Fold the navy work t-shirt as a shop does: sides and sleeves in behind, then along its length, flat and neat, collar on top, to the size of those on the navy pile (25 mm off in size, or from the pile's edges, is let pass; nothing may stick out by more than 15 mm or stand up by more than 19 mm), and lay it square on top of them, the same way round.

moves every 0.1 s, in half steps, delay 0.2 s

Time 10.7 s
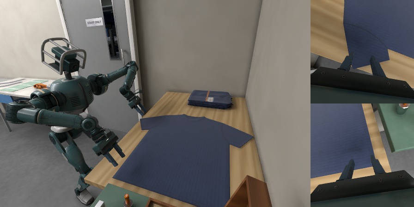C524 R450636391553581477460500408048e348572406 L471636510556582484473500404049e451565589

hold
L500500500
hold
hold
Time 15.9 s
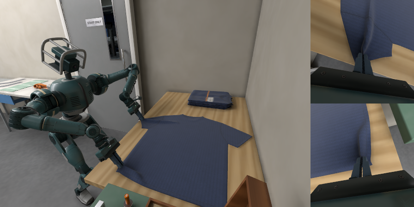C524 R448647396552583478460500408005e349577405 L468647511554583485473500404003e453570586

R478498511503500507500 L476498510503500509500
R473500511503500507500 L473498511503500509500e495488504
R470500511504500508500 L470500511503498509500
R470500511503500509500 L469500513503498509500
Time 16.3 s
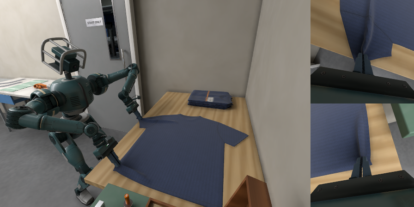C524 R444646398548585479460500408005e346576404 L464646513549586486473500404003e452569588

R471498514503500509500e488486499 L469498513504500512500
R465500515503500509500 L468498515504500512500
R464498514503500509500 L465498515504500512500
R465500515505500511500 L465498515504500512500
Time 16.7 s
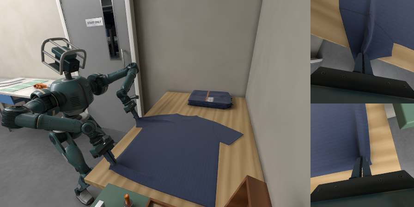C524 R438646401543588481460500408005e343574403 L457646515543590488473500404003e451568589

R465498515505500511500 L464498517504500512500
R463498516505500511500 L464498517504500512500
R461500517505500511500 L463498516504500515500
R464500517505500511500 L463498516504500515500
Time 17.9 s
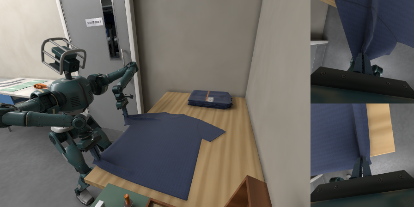C524 R416645411523597490460500408005e332572401 L435645525517598496473501404003e450567595

R476498510503500507500e490496500 L476498510502500508500
R478500511503500507500 L479500510502500508500
R480500508503500507500 L480500508503500507500
R483498508503500507500 L483500508503500507500
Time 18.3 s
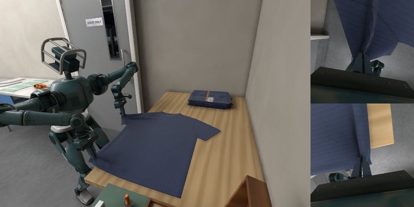C524 R410645413518598492460500408005e330571401 L430645528511599498473501404003e449568596

L489500505
R496500502
hold
hold
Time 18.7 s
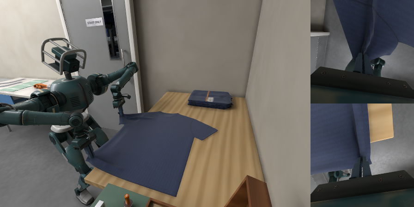C524 R407645414515599494460500408005e329571401 L427645529507600499473501404003e449568596

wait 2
R504488498 L509468494
R509474497 L518438491
R513470495 L525432488e485470514
R513478495 L528446488501500503500
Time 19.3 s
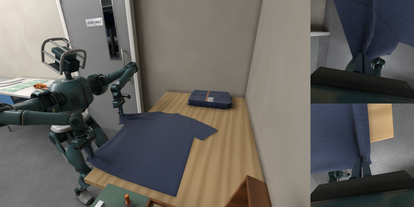C524 R408643414515599494460500408005e329570401 L429638528508600499473501404003e448566598

R515482493501500503500 L532454485
R515482493502500504500 L535456485501500503500
R517482492502500504500 L539456483502500504500
R518484491501500506500 L541458482
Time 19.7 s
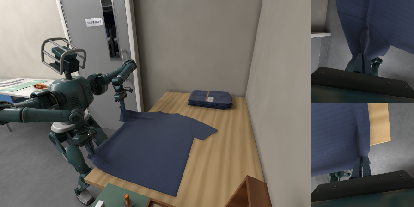C524 R411639413514599494460500408005e332569402 L434629526506600499473501404003e446562599

R520484489503500507500 L544460482502500504500
R520484492503500507500 L544462482502500504500
R520486492503500507500 L545464480503500507500
R521488490503500509500 L546466478503500507500
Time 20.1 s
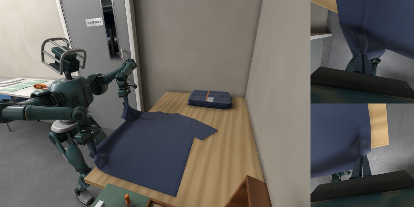C524 R415635411509600496460500408005e337567404 L444619521502600501473501404003e447560596

R522488489505500511500 L549468478504500508500
R522488489505500511500 L549470478504500508500e502488465
R521490490505500511500 L548474480504500508500
R521490490504500512500 L545476480504500508500
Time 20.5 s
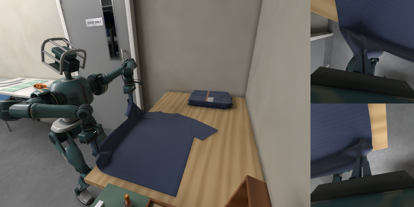C524 R419632409503600499460500408005e344567406 L453613518497600503473502404003e448559590

R521492490504500512500 L545480480503500509500
R521494490505500513500 L545484480503500509500
R520496492506500512500 L542486481505500511500
R520498492505500511500 L540490481506500509500
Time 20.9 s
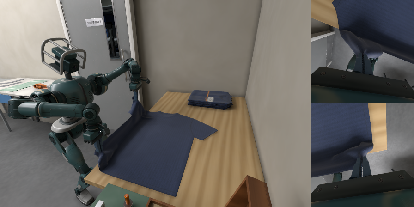C524 R424630407493600503460500408005e354568409 L464607513489599506472503404003e449559581

R518500491504500512500 L539494483504500508500
R516502491504500512500 L536498486504500508500
R515504493505500511500 L533502487504500508500
R513504495505500511500 L529506486504500508500
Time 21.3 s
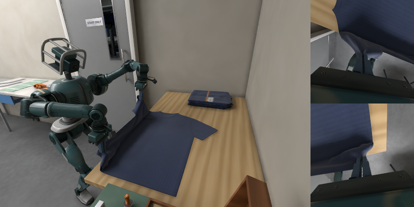C524 R428630405485599506460500408005e363570414 L471606509483598509472504404003e450561571

R512504496503500509500 L525508488503500507500
R509504497503500509500 L523506491503500507500
R505502496 L513504495
hold
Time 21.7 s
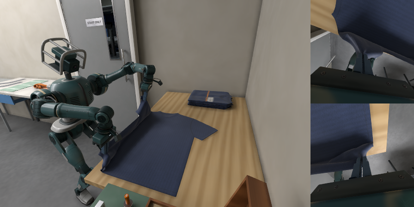C524 R430631404478597510460500408005e371574419 L477607507477597512472505404003e450564563

R500500500 L500500500
hold
hold
hold
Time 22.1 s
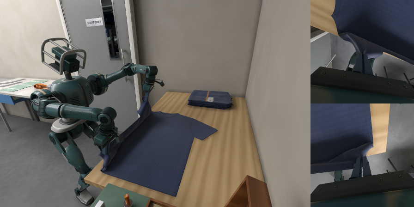C524 R431631404476597510460500408005e372575419 L478607506476596513472505404003e450564562

hold
hold
hold
hold
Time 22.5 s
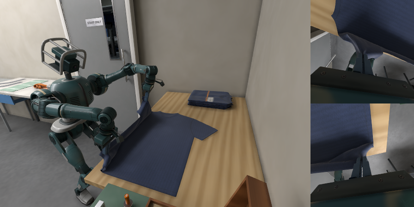C524 R431631404476597510460500408005e372575419 L478607506476596513472505404003e450564562

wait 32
R497500501 L499500502
B501500500
R496500502 L496500502 B503499501
R495500504 L495500504 B504499501
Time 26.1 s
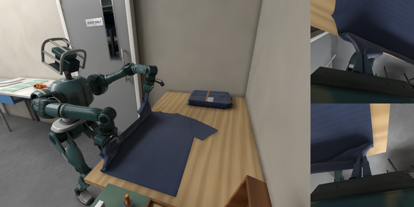C524 R431631404476597510460500408005e371575419 L478607506476596513472505404003e450564562

R492500504 L495500504 B504499501
R491498506 L492500504 B504499501
R490498508 L489500505 B505499501
R488500506 L491500506 B507499501
